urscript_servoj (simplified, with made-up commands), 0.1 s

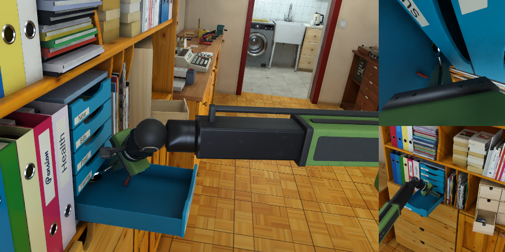R joints -14 210 -44 -69 147, 889 34 972, 51 -54 -67, 60 -34 73, 6. Torso joints 644. Camera 609 831 1461, 9 -91 -39, -99 -14 8
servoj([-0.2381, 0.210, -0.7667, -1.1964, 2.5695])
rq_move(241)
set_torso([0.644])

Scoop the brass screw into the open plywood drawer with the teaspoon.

servoj([-0.2421, 0.206, -0.7587, -1.1782, 2.5487])
rq_move(244)
